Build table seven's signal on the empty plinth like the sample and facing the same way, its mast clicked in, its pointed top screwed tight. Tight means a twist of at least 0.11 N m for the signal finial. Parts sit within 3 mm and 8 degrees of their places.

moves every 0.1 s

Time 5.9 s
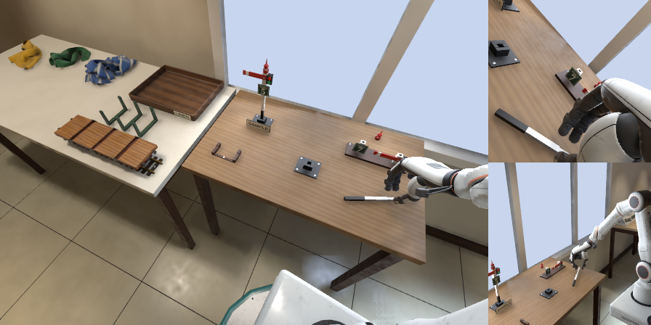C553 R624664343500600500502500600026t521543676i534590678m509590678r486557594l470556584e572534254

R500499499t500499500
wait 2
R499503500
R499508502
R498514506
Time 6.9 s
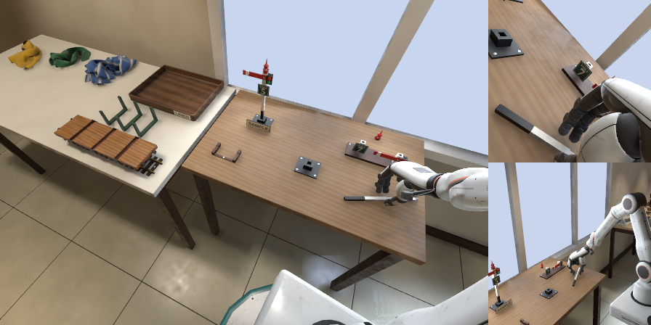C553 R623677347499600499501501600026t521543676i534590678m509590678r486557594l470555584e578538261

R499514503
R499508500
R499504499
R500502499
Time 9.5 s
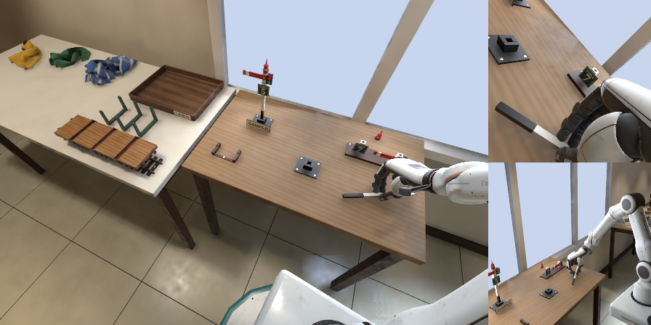C553 R619674351497600497493503600006t521551676i533578678m509578678r486558583l469558575e578538263

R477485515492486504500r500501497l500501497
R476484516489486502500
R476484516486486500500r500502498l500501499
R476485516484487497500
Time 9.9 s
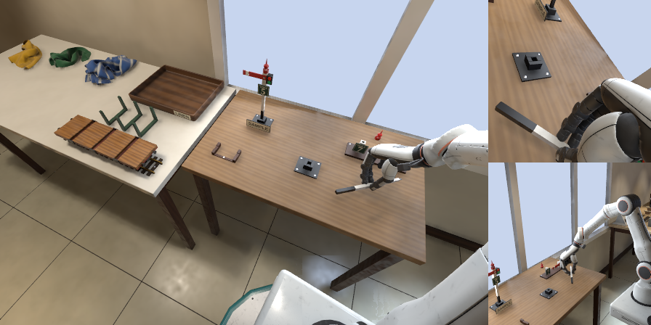C553 R609668357498598480472519594006t521551676i533578678m509578678r486559580l469559573e576540269

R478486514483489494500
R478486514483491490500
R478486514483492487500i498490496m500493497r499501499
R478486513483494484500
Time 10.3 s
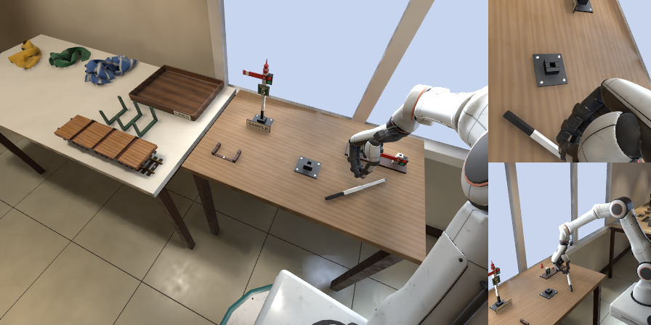C553 R600662361515589457464546582000t522561673i532574677m508572675r486560579l469560572e571543278

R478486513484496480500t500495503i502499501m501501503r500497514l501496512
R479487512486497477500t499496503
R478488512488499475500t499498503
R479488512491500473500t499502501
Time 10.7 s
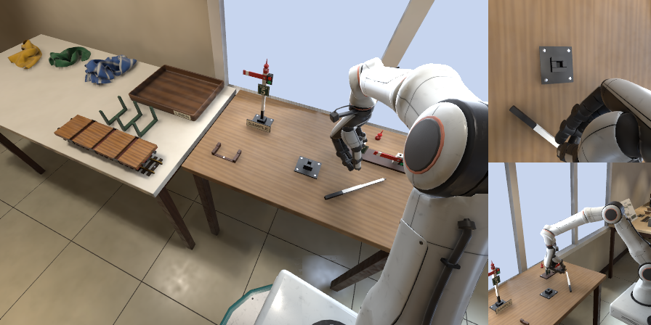C553 R594656365540572442478568570000t522557676i534573678m509573678r486557592l469555583e561548288

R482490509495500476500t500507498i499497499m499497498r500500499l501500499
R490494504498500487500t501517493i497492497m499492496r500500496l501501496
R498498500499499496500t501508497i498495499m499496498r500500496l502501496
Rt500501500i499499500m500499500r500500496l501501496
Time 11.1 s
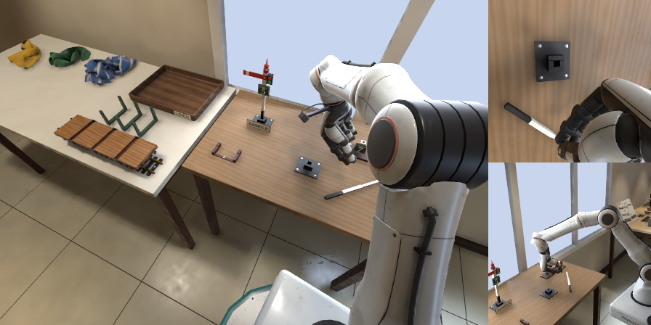C553 R589652368556555438498575566000t521560676i533572678m509572677r486557591l470556582e555551292

Rt500501500r500500496l500501497
R500499499500500500500l500500498
R502498498502500501500t500500499i500501500m500501500
R504498496504500504500t500493500i501510501m500508500r500500503l500499502
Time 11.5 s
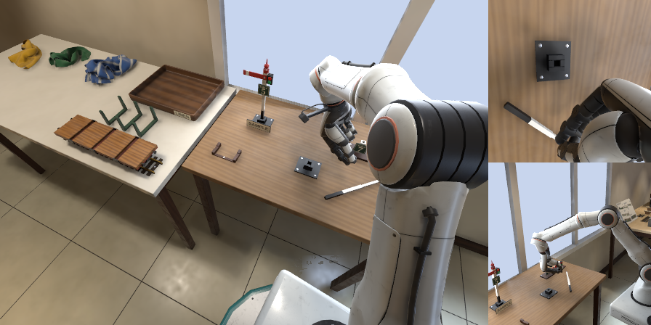C553 R589652368556556439497575566000t521559676i533573678m509573678r486557586l470557578e555550291

R509498492508500508500t500486500i500508499m500510499r500501505l500499506
R514500489513500512500t500485500i500515500m500516500r500501505
R516502487517500515500r500500503l500500503
R516505486518499517500t500496500m500507501r500500503l500500502
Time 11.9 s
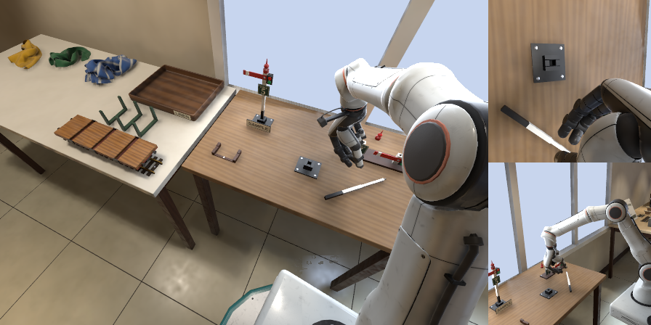C553 R593654365546573450486562577023t521544676i533588678m509588677r486558592l470556584e560542280

R516506487519500517500r500499502
R514507488518500516500
R514507488517500516500
R513508490516500514500
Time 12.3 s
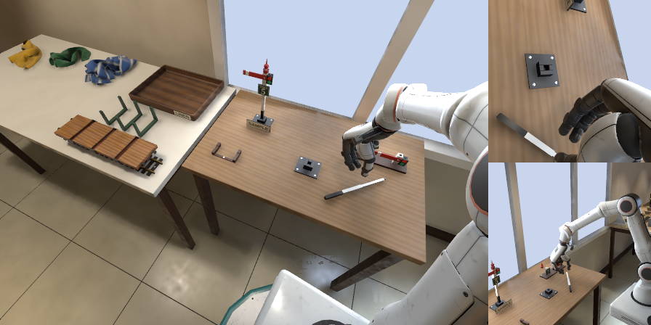C553 R598658362526592471473536589026t521543676i533590678m509590678r486557594l469556585e564536267

R513508490515501514500
R511510490514501513500
R512512490514500513500
R510511492512500511500
